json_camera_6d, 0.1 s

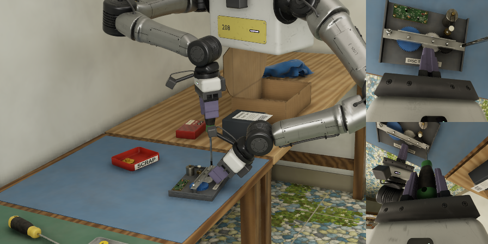R 74 -29 1704, 9 94 33, -22 -30 93, 32. L 92 148 1680, -63 61 47, 36 -31 88, 0. Base. Camera 707, -5 -95 -31
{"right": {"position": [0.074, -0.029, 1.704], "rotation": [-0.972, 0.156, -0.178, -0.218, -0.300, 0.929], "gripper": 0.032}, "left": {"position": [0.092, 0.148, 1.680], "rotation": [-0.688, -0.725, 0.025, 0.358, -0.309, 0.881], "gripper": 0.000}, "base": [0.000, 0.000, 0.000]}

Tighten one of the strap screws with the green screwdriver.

{"right": {"position": [0.075, -0.027, 1.706], "rotation": [-0.955, -0.003, 0.295, 0.281, -0.318, 0.906], "gripper": 0.000}, "left": {"position": [0.094, 0.152, 1.684], "rotation": [-0.694, -0.720, 0.027, 0.359, -0.313, 0.879], "gripper": 0.000}, "base": [0.000, 0.000, 0.000]}
